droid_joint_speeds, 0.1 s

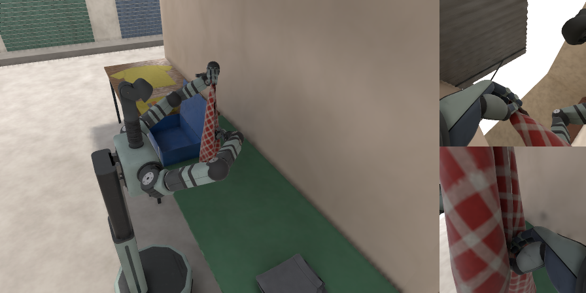R joints 124 38 60 97 4 -45 -14, 450 6 459, -61 55 -58, 67 74 -1, 15, tips 13 29 103, 18 55 104, 4 57 104, -10 55 102. L joints 112 18 105 44 -38 -81 -23, 450 24 763, -37 -80 -48, 20 43 -88, 0, tips 12 -44 101, 20 -44 104, 3 -48 105, -11 -42 102. Torso joints 838. Base. Camera -94 -1123 1330, 37 71 -59, 89 -45 2

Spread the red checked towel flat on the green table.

[0.00, 0.00, 0.00, 0.00, 0.00, 0.00, 0.00, 0.98, -0.007, -0.013, 0.007, 0.000, 0.000, 0.000, 0.000, 0.000, 0.000, 0.000, 0.000, 0.000, 0.00, 0.00, 0.00, 0.00, 0.00, 0.00, 0.00, 1.00, 0.000, 0.000, 0.000, 0.000, 0.000, 0.000, 0.000, 0.000, 0.000, 0.000, 0.000, 0.000, 0.000, 0.000, 0.000, 0.00]
